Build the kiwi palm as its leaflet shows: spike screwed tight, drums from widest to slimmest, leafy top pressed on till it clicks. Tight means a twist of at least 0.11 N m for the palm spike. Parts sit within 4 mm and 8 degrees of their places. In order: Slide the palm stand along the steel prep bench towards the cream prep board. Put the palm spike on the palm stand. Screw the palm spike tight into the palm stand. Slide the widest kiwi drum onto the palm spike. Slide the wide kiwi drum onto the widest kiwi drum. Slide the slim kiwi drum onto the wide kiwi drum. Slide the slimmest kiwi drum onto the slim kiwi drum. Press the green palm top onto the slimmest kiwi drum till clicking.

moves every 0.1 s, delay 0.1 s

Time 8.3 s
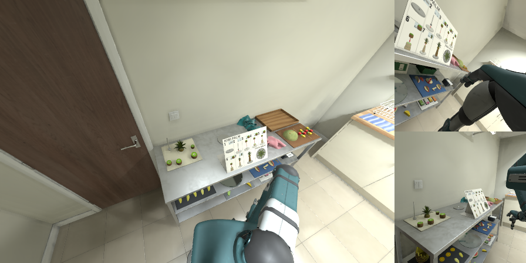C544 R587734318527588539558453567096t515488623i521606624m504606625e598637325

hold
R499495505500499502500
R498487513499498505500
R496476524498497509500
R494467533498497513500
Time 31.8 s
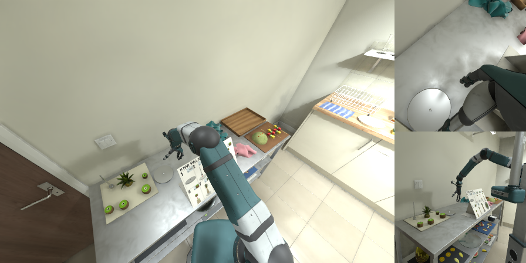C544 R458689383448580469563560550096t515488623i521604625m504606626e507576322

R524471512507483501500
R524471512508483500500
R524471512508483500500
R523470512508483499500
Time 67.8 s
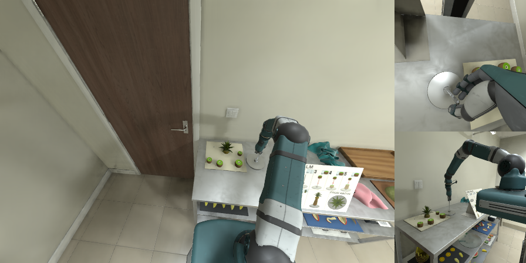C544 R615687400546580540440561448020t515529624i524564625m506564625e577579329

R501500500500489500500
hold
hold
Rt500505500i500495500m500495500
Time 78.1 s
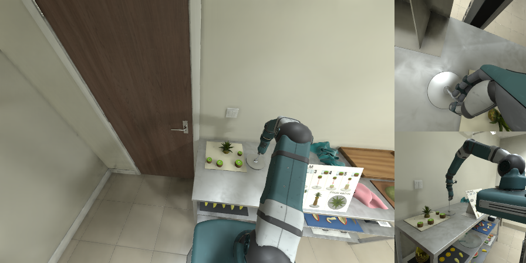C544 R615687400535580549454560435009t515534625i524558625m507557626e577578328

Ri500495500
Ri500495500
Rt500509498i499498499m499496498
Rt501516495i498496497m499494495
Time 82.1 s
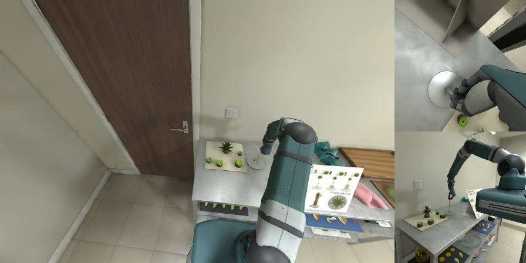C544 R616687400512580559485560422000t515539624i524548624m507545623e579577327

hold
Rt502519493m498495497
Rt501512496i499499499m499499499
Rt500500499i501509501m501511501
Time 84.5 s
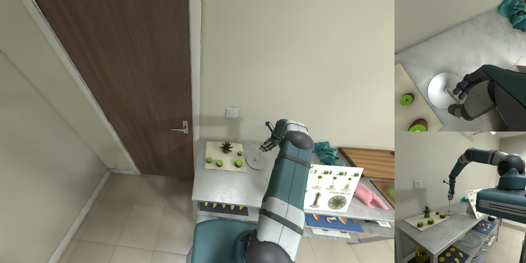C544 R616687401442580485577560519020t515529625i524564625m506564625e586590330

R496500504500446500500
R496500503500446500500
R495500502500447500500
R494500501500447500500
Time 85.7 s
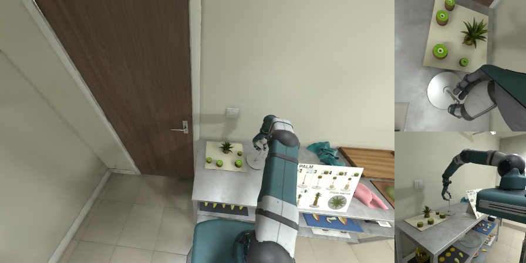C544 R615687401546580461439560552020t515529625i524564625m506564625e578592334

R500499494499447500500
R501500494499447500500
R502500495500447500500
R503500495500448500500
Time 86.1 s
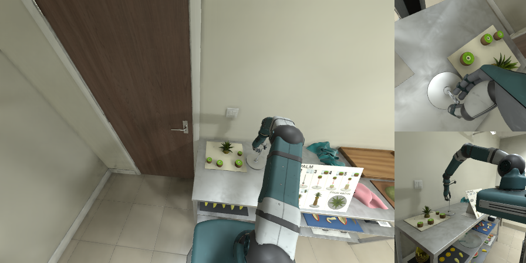C544 R615687400560580504420560495020t515529625i524564625m506564625e577584332

R504499495500450500500
R504500496500456500500
R502500498499472500500
hold
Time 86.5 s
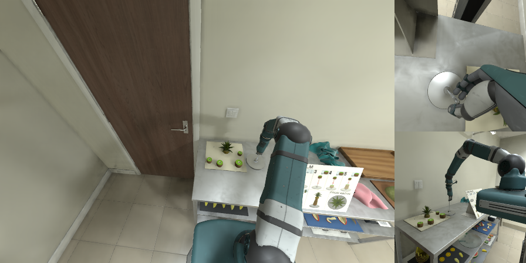C544 R615687400543580543444561444020t515529625i524564625m506564625e577579328

hold
hold
Rt500506499i500496500m500495500
hold
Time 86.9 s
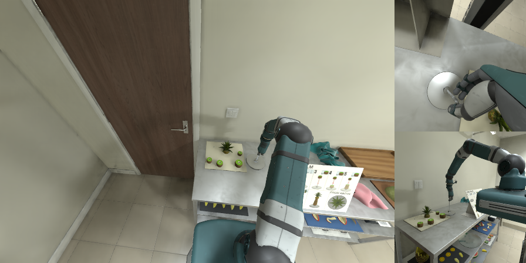C544 R615687400535580549454560435020t515529625i524564625m506564625e577578328

Rt500505500i500496500m500495500
Rt500499500i500496500m500495500
Ri500496500m500495500
Ri500496500m500495500
Ri500496500m500494499
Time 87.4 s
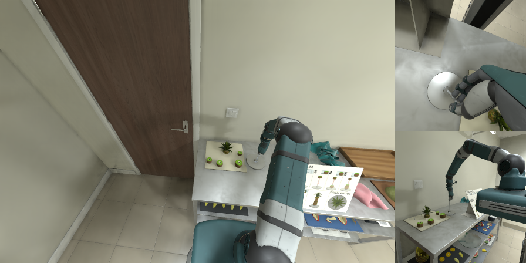C544 R615687400535580549454560435010t515532624i524558625m506557626e577578328

Ri500496500m500494499
Ri500495500
Rt500504499i499499499m500498498
Rt501512497i499497498m499495497
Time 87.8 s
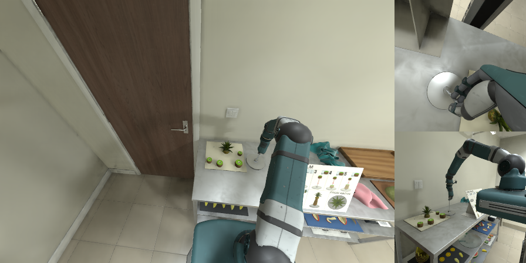C544 R615687400535580549454560435006t516531624i524553625m506553626e578578328

Rt501518495i498494497m499492496
R500500500500502500500t501513496i499496498m500494497
R498501500500514500500t501512496i499495498m500495498
R496501500500528500500t501513495m500496498
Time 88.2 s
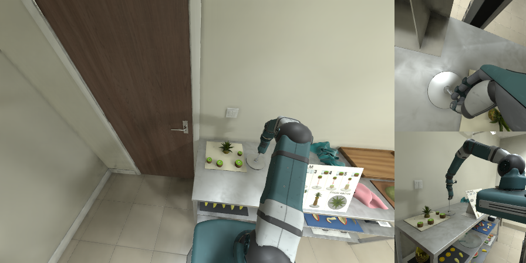C544 R616687400535580549453560435000t515537623i523551624m506548623e577579328

R496501501500541500500t502515495i498494498
R496501503500549500500t502516494m499495498
R496501503500553500500t502517494i498493498m499495498
R496501504500553500500
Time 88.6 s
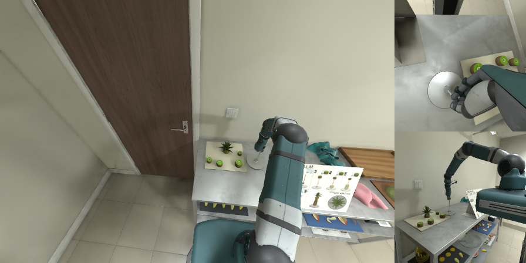C544 R615687400555580525427560468000t514537623i523551624m506547623e576582330

R496501505500554500500
R497501505500554500500t504516494i498493497m500496498
R499501505500554500500
R500501505500554500500
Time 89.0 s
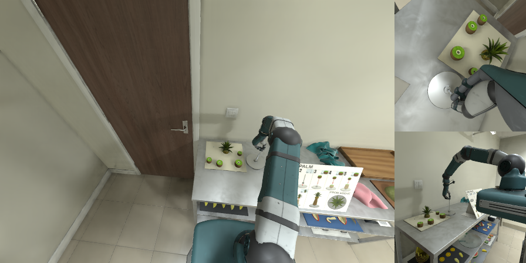C544 R615687401557580480425560527000t514538623i523549624m505545623e577589334

R501501505500554500500
R502501505500553500500
R503501504500554500500m500495498
R504501504501554500500
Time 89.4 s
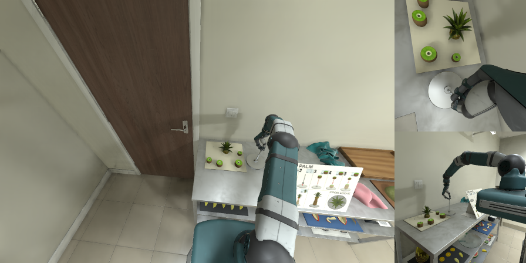C544 R615687401527580446464560571000t514538623i523548624m505545623e580597335

R505501503501554500500
R505501502500554500500
R505501501500554500500
R505501500500554500500
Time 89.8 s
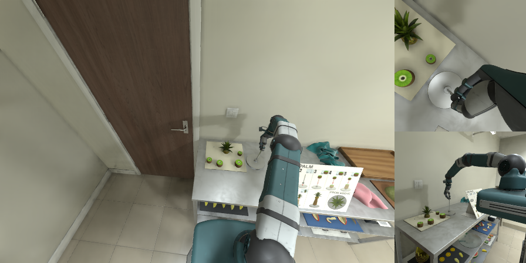C544 R616687402482580442523560576000t514538623i523548624m506545623e584599334

R505501499501554500500
R504501498500554500500
R504501497500554500500
R503501496500554500500
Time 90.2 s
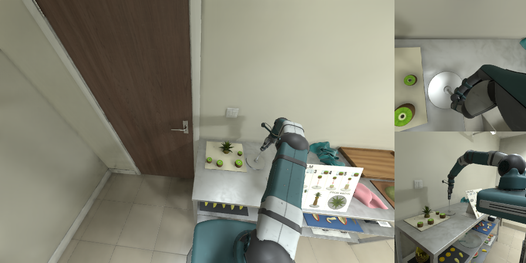C544 R616687401447580471570560539000t514538623i523548624m506545623e586593331

R502501495500554500500
R502501495500554500500
R501501495500554500500
R499501495500554500500
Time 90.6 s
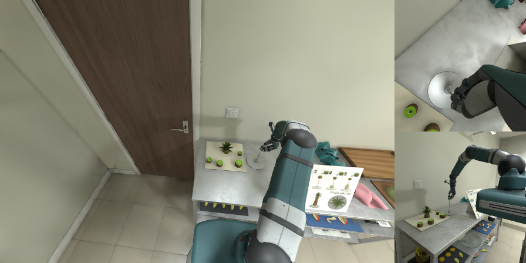C544 R616687401442580515578560480000t514538623i523548624m506544623e586585328

R498501495500554501500
R497501495499554501500
R497501495499554501500
R496501496500553501500
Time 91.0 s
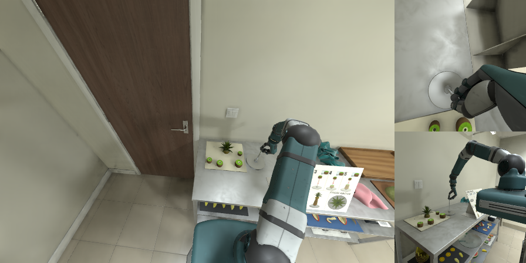C544 R616687401464580548549560437000t515538623i523548624m506545623e582579326

R495501497500550500500
R496501497499544501500
R497501497499528501500
R498501497499512500500
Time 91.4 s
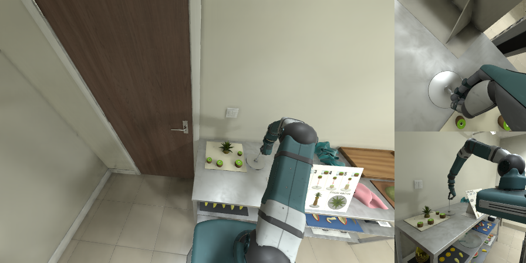C544 R616687400509579560489561421000t514538623i523548624m506544623e579577327

hold
hold
Rt503518494
Rt502512496i500499499m500502499
R500501497500500500500t501501499i501509501m501512501
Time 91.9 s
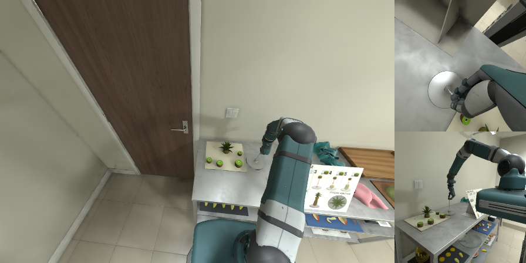C544 R616687400515580559481560423000t514538623i523548624m506545623e579578327

Rt501492501i501513502m501515502
Rt501491501i501515501m501518503
Rt501491501i501513501m500518504
Ri500506500m499509501
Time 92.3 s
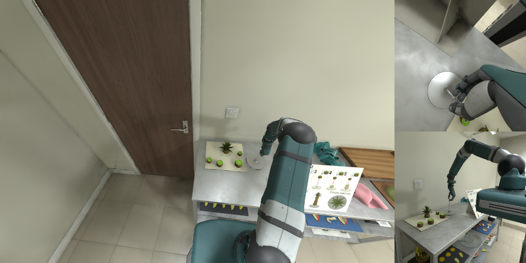C544 R616688400515580559481560423016t515531624i524562625m507562625e579577327

Rt500499500i500501500m500501500
R500500500500498500500t500501500i499498500m500497500
R501500500500486500500
R503500500500472500500i500499500
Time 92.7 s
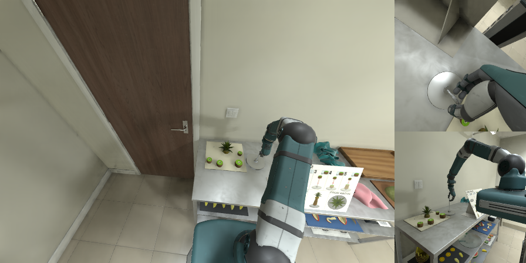C544 R616688400514580559482560422022t515528624i524565625m507566625e579577327

R505500500500459500500
R506500501500452500500
R506500502500448500500
R505500504500447500500
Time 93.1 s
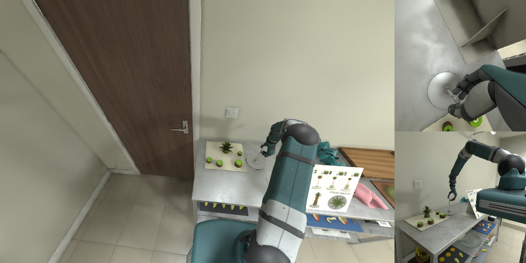C544 R616688400483580558523560424020t516529624i524564625m506564625e581578326

R504499505500447500500
R503500505500447500500
R502500505500447500500
R501500506501446500500
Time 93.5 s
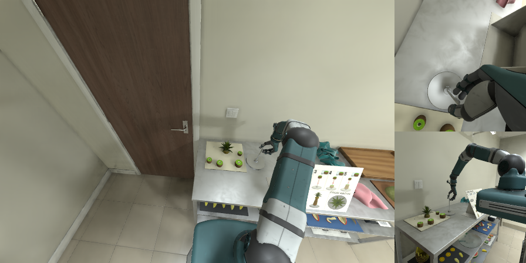C544 R617688401445580525573560467020t516529624i524564625m506564625e585583327

R500500506501446500500
R498500506500447500500
R497500505500447500500
R496500505500447500500
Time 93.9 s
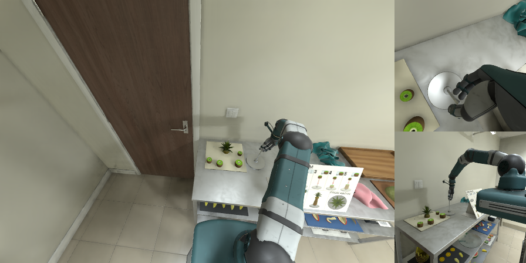C544 R616688402443580479575560527020t516529624i524564625m506564625e586591330

R496500504500447500500
R495500503500447500500
R495500503501447500500
R494500502500447500500
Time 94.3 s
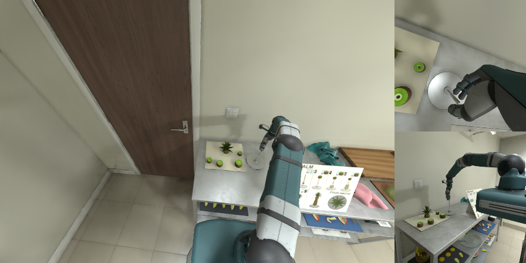C544 R615688402473580446536560571020t516529624i524564625m506564625e585598333

R494500500500446500500
R494500498500447500500
R494500498500447500500
R495499497500447500500
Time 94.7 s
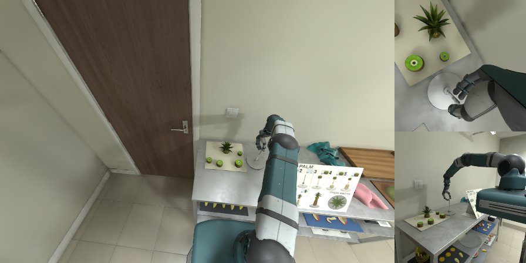C544 R615688402518580443476560576020t516529624i524564625m506564625e582599335

R496500496500447500500
R497500495500447500500
R497500494500447500500
R498499494500447500500
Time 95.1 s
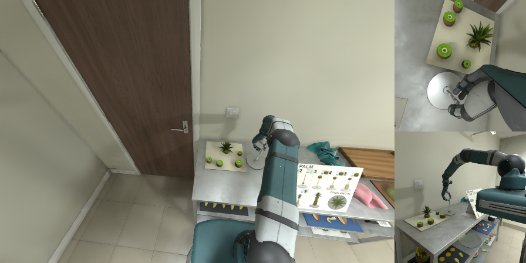C544 R615688401553580471430560539020t516529624i524564625m506564625e578592334

R500499494499447500500
R501500494499447500500
R502500495500447500500
R502500495500447500500
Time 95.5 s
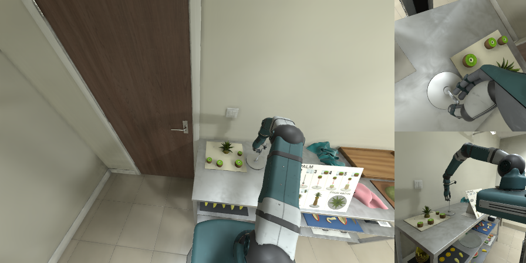C544 R615688400558580515423560480020t516529624i524564625m506564625e577584332

R503499496500450500500
R504500496500456500500
R503500498499473500500
hold
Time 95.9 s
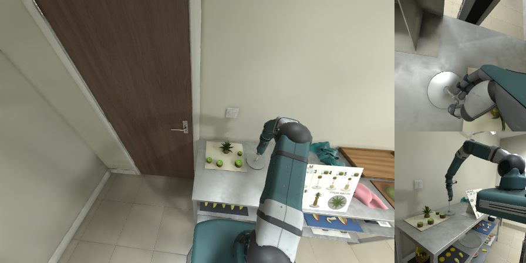C544 R615688400537580548451560437020t516529624i524564625m506564625e577579329

R500500501500498500500
hold
hold
Rt500504500i500495500m500495500
hold
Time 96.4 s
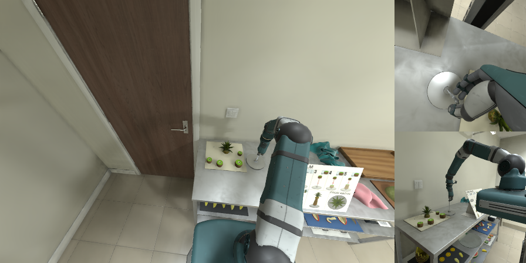C544 R615688400535580549454560435020t516529624i524564625m506564625e577579328

Rt499504500i500495500m500494500
Rt499504500i500495500m500494500
Rt500504500i500495500m500494500
Rt500499500i500495500m500494500
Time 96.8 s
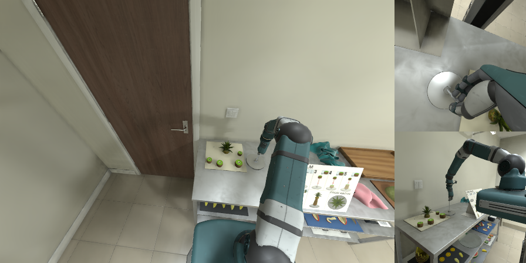C544 R615688400535580549454560435010t515533624i524558626m506557626e577579328

Ri500494500m500495499
Rt500505498i499498499m500497498
Rt501514497i498496498m499495497
Rt502520493i498494496m499492495
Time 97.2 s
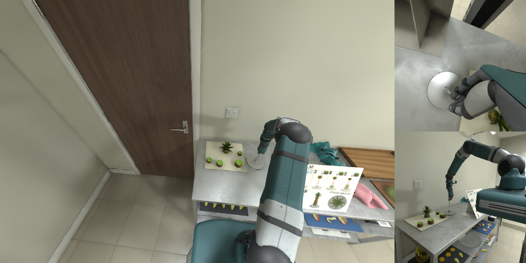C544 R615688400535580549454560435006t515532625i524553626m507553626e578579328

R499500500500503500500t501514496i499495498m500495497
R498500499500514500500t501513495i499495498m500497498
R496500499500528500500t502514495i498495498m500498499
R495500501500541500500t502516494m500496498
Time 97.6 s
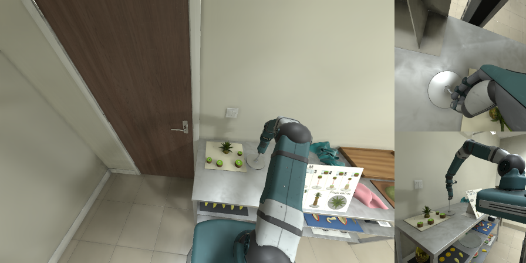C544 R615688400536580548452560437000t515538623i524552624m506549623e577579329

R495500502500549500500t502517494i498494497
R495500503500553500500i498493497m499495498
R496500504500554500500
R497500505500554500500
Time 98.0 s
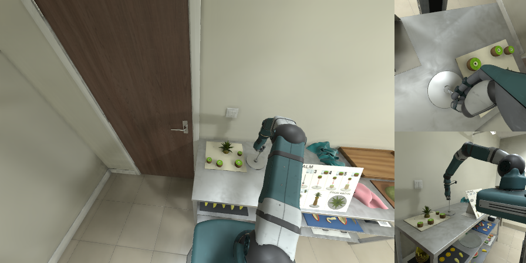C544 R615688400559580514422560482000t515538623i523552624m506549623e576584331

R498501505500554500500
R499501506500554500500
R500501506500554500500
R501500505500554500500
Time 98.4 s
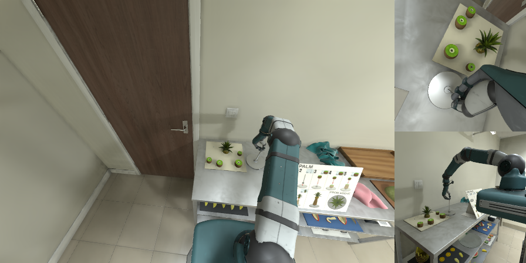C544 R615688401552580470431560540000t514539623i523550624m505548623e578592334

R502500505500554500500
R503501505500554500500
R504501504501554500500
R505501503501554499500
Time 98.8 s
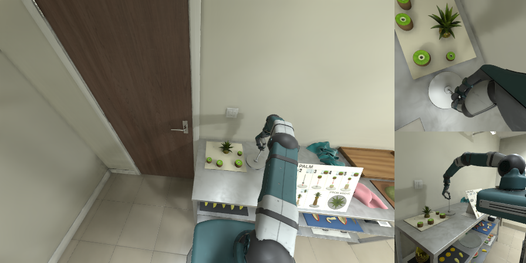C544 R615687401516580442478561576000t514539623i522550624m505548623e581598335

R505501502500554500500
R506500501500554500500
R506500500500554500500
R506500499501554500500
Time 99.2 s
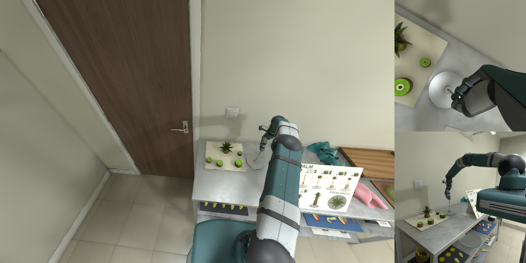C544 R616688401472580446537561570000t514539623i522550624m505547623e585598333

R505500498500554500500
R505500497500554500500
R505500496500554500500
R504500495500554500500
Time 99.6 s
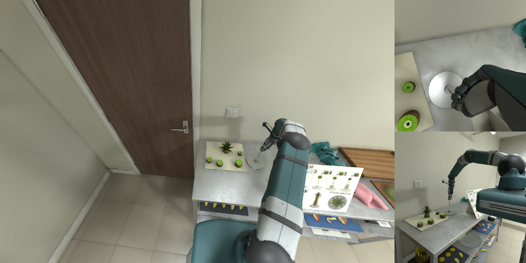C544 R616688401443580481576560525000t514539623i522550624m505547623e586591330

R503500494500554500500
R502500493500554500500
R500501493500555500500
R499501494500555501500
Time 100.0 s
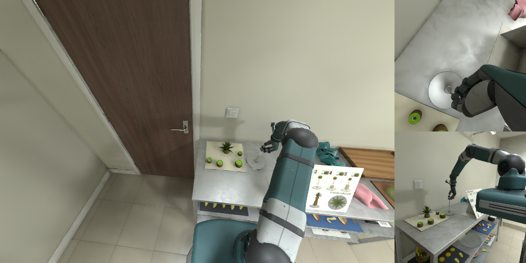C544 R616688401443580520576560474000t514539623i522550624m505547623e585583327

R497501494500554501500
R497501494499554501500
R496500495499554501500
R495500496499551501500
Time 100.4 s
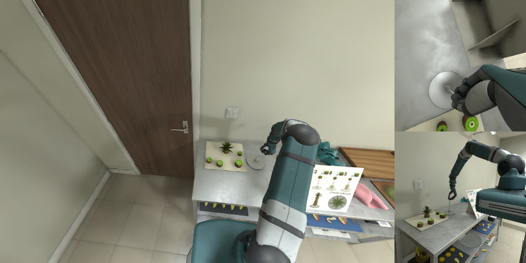C544 R616688401479580557529561426000t514540623i522549623m505547622e582578326

R495501496500544500500
R496501496500528500500
hold
hold
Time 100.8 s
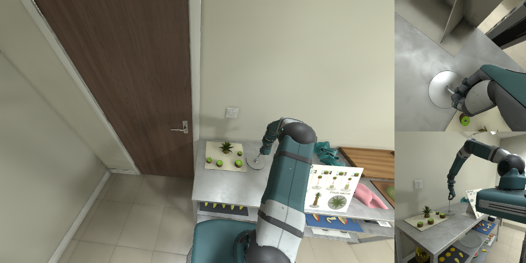C544 R616688400514579559483561423000t514541623i522549623m505547623e579577327

hold
Rt503512495i500498499m500498499
Rt502502499i501506501m501506501
Rt501490501i502514502m501515502
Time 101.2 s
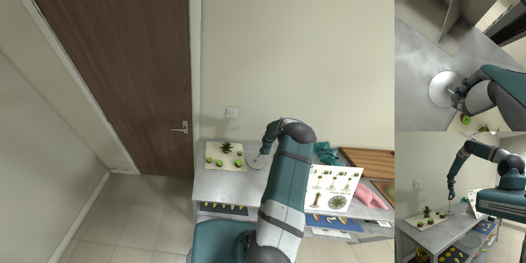C544 R616688400515579559481561423000t514541623i523549623m505548623e579578327

Rt501487502i502515502m501517503
Rt500487501i501515502m501517503
Rt500492500i500507501m500508501
Rt500498500i499502500m500502500
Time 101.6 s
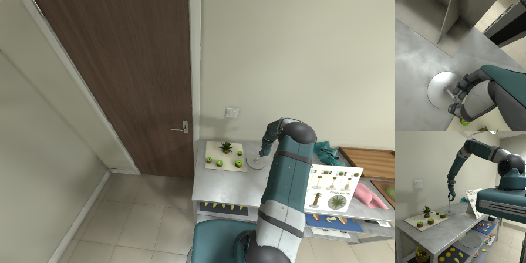C544 R616688400515580559481561423024t515527624i524566625m506567626e579577327

Rm500499500
R501497500500498500500
R501492499500493500500t500501500
R501487499500487500500
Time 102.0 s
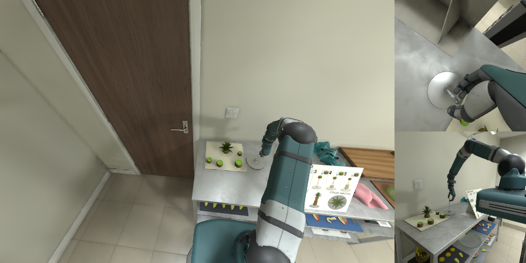C544 R616687400513580559483561422025t515527624i524566625m506567626e579577327

R501482499500482500500
R502480499499480500500
R502481499499481500500
R501486499500486500500
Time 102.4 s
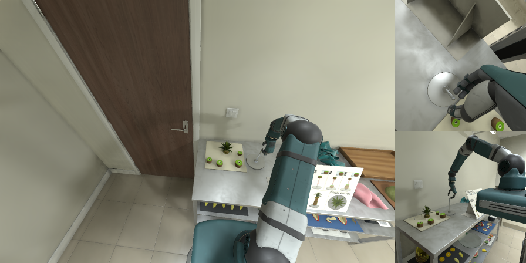C544 R616680399498580560503560420025t515527624i524566625m506567626e579573324

R500494499500493500500
R500499500
hold
hold
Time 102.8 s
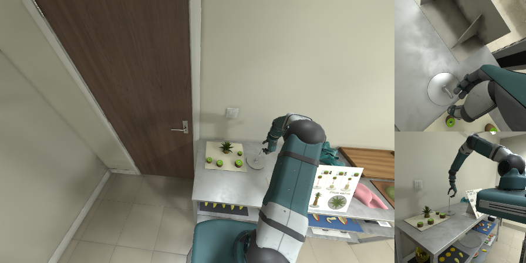C544 R616677399492580560510560421025t515527624i524566625m506567626e579572323

Rt500499500i500502500m500499499
Rt499491502i499512503m499492494
Rt500477502i497525502m499481478
Rt500468499i496532498m499480462
Rt501471497i494526496m499488460
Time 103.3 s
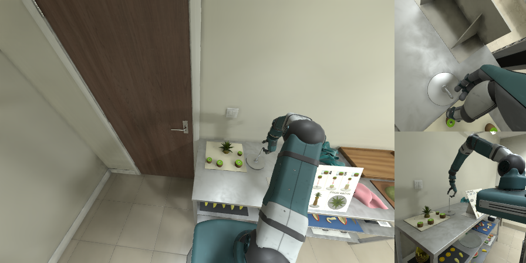C544 R616677399492580560510560421031t515521626i523575628m506561621e579572323

Ri494515496m500497475
Rt500492498i496505498m501499490
Rm501499496
hold
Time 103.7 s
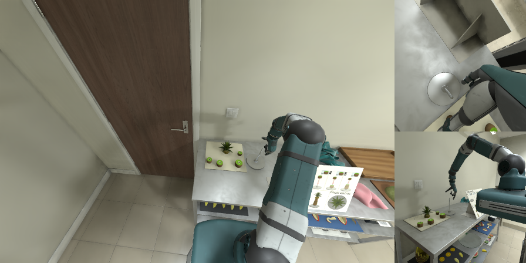C544 R616677399492580560510560421071t515489623i516605624m505544577e579572323

hold
R502500498502492499500t500504501i499493502
R504501496505483497500t500511501i499482502
R507502494508475494500t500514501
